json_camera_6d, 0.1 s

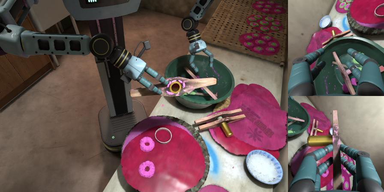R 53 -34 601, 80 52 31, 19 27 -94, 10, tips 18 -12 130, 19 14 130, -19 15 130, -19 -12 130. L 300 -147 920, 35 92 19, -90 28 34, 54, tips 19 35 131, 19 -35 131, -19 -35 131, -19 35 131. Camera 917, -1 -63 -78
{"right": {"position": [0.053, -0.034, 0.601], "rotation": [0.573, -0.811, -0.118, 0.193, 0.273, -0.943], "gripper": 0.010, "thumb": [0.018, -0.012, 0.130], "index": [0.019, 0.014, 0.130], "middle": [-0.019, 0.015, 0.130], "ring": [-0.019, -0.012, 0.130]}, "left": {"position": [0.300, -0.147, 0.920], "rotation": [-0.263, 0.294, -0.919, -0.897, 0.276, 0.345], "gripper": 0.054, "thumb": [0.019, 0.035, 0.131], "index": [0.019, -0.035, 0.131], "middle": [-0.019, -0.035, 0.131], "ring": [-0.019, 0.035, 0.131]}}

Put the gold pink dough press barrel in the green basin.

{"right": {"position": [0.053, -0.035, 0.601], "rotation": [0.571, -0.812, -0.120, 0.191, 0.274, -0.943], "gripper": 0.000, "thumb": [0.019, 0.023, 0.107], "index": [0.019, -0.035, 0.071], "middle": [-0.019, -0.035, 0.079], "ring": [-0.019, 0.036, 0.087]}, "left": {"position": [0.298, -0.139, 0.861], "rotation": [-0.426, 0.230, -0.875, -0.872, 0.153, 0.465], "gripper": 0.055, "thumb": [0.019, 0.035, 0.131], "index": [0.019, -0.035, 0.131], "middle": [-0.019, -0.036, 0.131], "ring": [-0.019, 0.035, 0.130]}}
